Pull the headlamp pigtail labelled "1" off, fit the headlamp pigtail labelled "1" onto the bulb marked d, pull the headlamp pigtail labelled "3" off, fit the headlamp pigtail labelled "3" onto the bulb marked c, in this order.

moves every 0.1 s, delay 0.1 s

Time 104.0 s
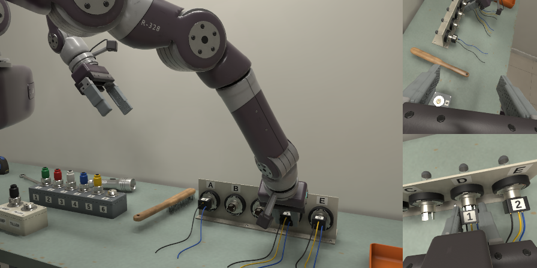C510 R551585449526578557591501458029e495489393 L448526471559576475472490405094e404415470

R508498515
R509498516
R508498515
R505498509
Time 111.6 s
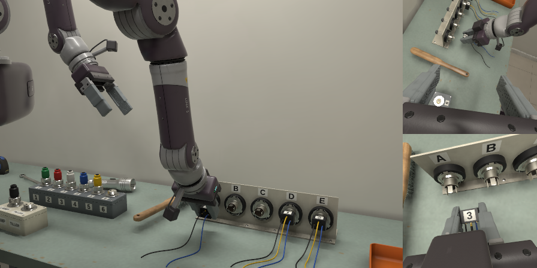C510 R509586458527577558591501458029e481476408 L449526472559576475472490405094e404415470

R544498479
R541499484
R535499491
R524499500
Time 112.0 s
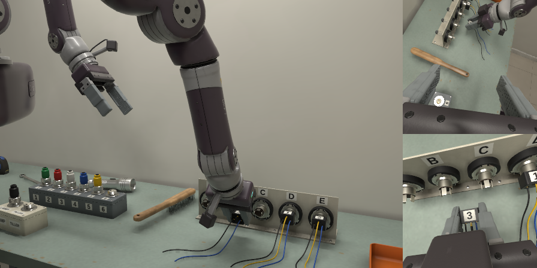C510 R527586450527577558591501458029e490479400 L449526471559576475472490405094e404415470

R514498506
R506498505
hold
hold
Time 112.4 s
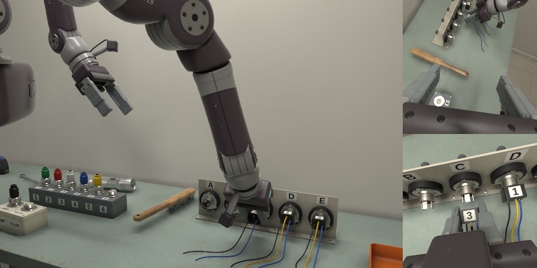C510 R533586452527577558590500457029e490480399 L449526471559576475472490405094e404415470

hold
R501498503
R502498505
R502498506
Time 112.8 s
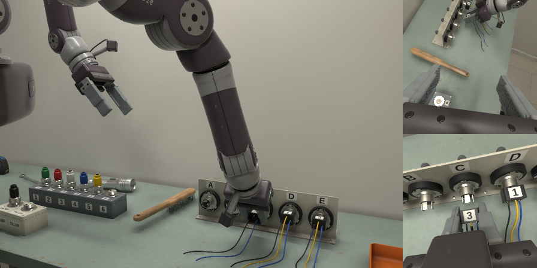C510 R534585453527577558590500457029e490480400 L449526471559577475472490405094e404415470

R502499505
R502498506
R502498505
hold
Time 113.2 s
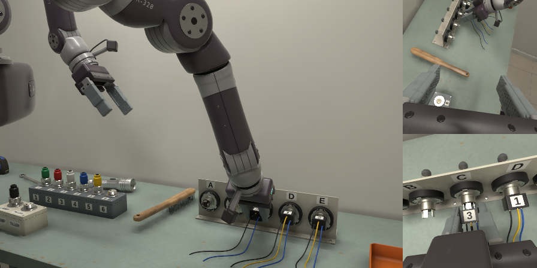C510 R535585455527577558590500457029e490481401 L449526471559576475472490405094e404415470

R501499503
hold
hold
R503498507
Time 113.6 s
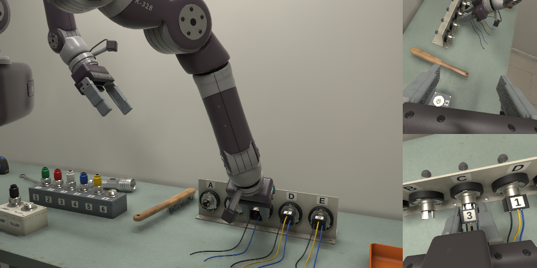C510 R535585456527577558590501457029e490482401 L449526471559577475472490405094e404415470

R505498511
R507498514
R508498517
R509498518
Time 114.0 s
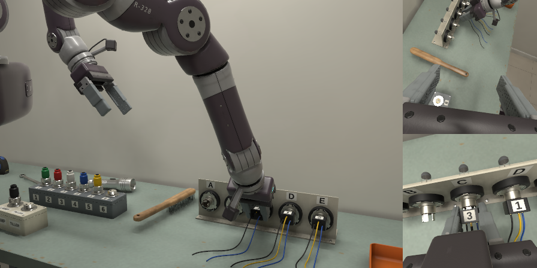C510 R535585457526578557590500457029e490483402 L448526470559576475472491405094e404415470

R508498516
R505498511
R504498507
R502498503
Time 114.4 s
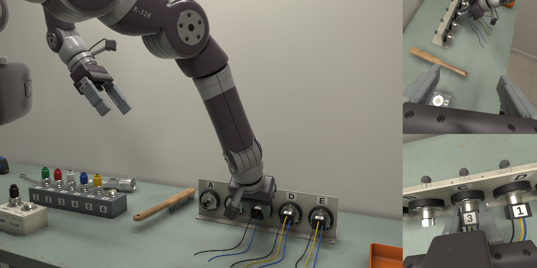C510 R536585458526578557590501457029e490483402 L448526470559577475472490404094e404415470

R500498500
R499498498
R498498497
R498498497
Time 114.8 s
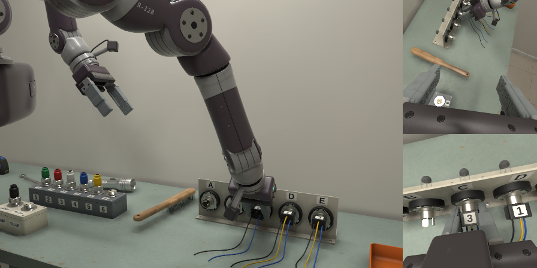C510 R536585458527577558590500457029e490482402 L449526472559577475472490405094e404415470

hold
hold
hold
R498498497501500500520
R499498498
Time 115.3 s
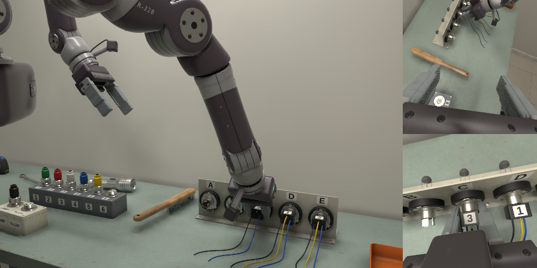C510 R536585458527577558590500457032e490482402 L449526472559576475472490405094e404415470

hold
hold
hold
hold
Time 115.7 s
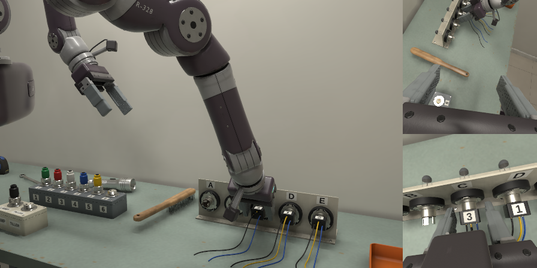C510 R536585458527577558590501457049e490483401 L449526471559576475472490405094e404415470

R499499499
hold
hold
R497495496
R496489492
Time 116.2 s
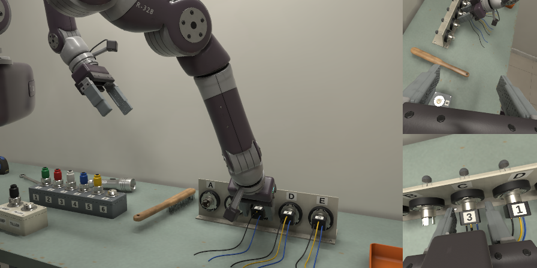C510 R536585458527577558590501457049e490482401 L449526471559576475472490405094e404415470

R494482487
R491476482500500500540
R489470479500500500540
R488466477500500500524
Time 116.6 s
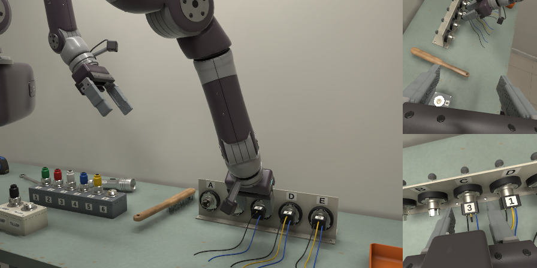C510 R533577452528576558590500457085e491469399 L449526471559576475472490405094e404415470

R489468478
R491472481
R493479487
R496486492
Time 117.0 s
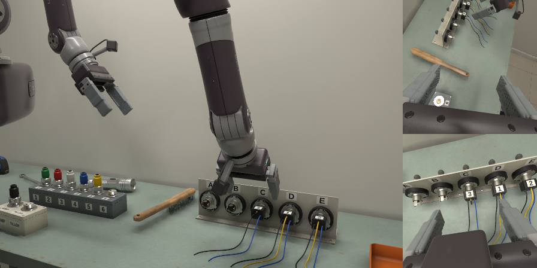C510 R529564443528576558590500457094e490455395 L449526471559576475472490405094e404415470

R497493495
hold
hold
hold
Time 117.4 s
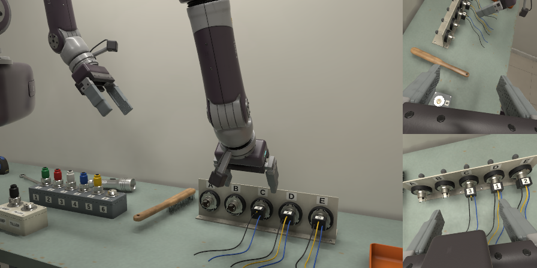C510 R528562442528576558590500457094e490453394 L449526471559577475472490405094e404415470

hold
hold
hold
hold
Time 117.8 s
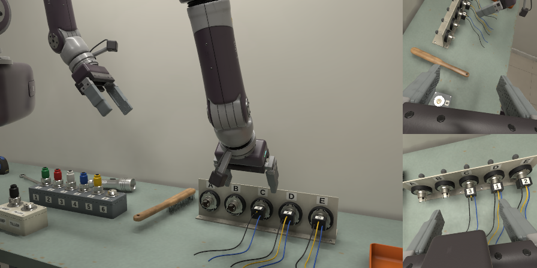C510 R528562442527576558590500457094e490453394 L449526471559576475472490405094e404415470

hold
hold
hold
hold
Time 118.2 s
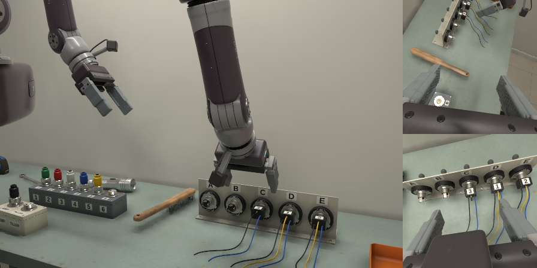C510 R528562442527576558590500457094e490453394 L449526471559576475472490405094e404415470

done
